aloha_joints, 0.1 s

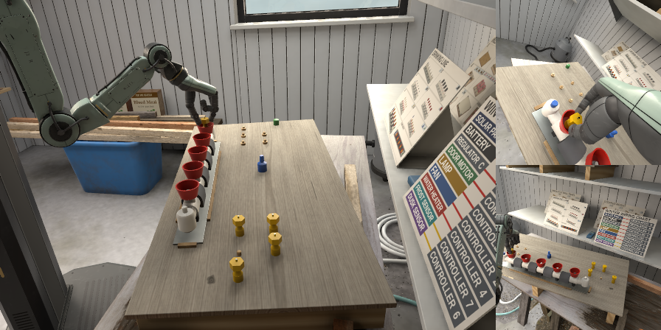R joints -14 -2 125 -2 -85 2, 522 123 851, 2 1 -100, 98 19 2, 13, tips 19 34 149, 21 78 150, 8 54 84, -13 50 75. Torso joints 620. Base. Camera 396 -1098 1264, 19 88 -44, 97 -24 -7
[-0.240, -0.037, 2.178, -0.026, -1.480, 0.040, 0.12, 0.019, 0.034, 0.149, 0.021, 0.078, 0.150, 0.008, 0.054, 0.084, -0.013, 0.050, 0.075, 0.620, 0.000, 0.000, 0.000]

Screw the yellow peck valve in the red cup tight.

[-0.241, -0.036, 2.178, -0.027, -1.481, 0.041, 0.13, 0.011, 0.034, 0.149, 0.029, 0.079, 0.150, 0.008, 0.054, 0.084, -0.013, 0.050, 0.074, 0.619, 0.000, 0.000, 0.000]
